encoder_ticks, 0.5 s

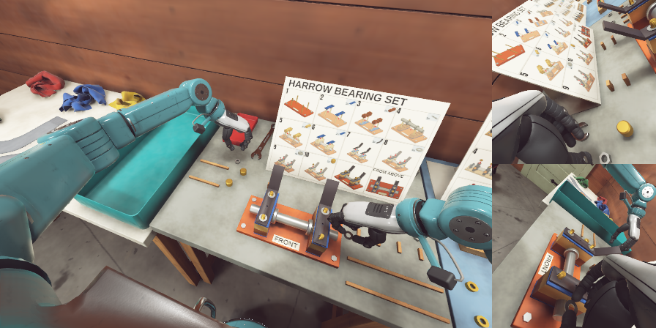R joints 47 47 -56 120 69 -65 -14, 388 -116 100, 1 -1 -100, 29 96 -1, 6, tips 18 31 107, 18 61 108, 7 44 68. L joints 64 38 -60 65 89 -60 -45, 586 236 77, 0 1 -100, -52 85 1, 18, tips 15 -30 124, 21 -63 126, 4 -63 126. Torso joints 351. Base. Camera 126 28 564, 61 24 -75, 36 -93 0
2586,2587,1414,3419,2834,1308,1891,6,18,31,107,18,61,108,7,44,68,2779,2483,1369,2792,3061,1360,1541,18,15,-30,124,21,-63,126,4,-63,126,351,0,0,2048

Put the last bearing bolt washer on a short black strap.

2634,2479,1363,3362,2897,1258,1751,3,18,33,105,18,58,107,7,44,68,2779,2483,1369,2792,3062,1360,1540,18,16,-30,124,21,-63,125,4,-64,125,351,0,0,2048
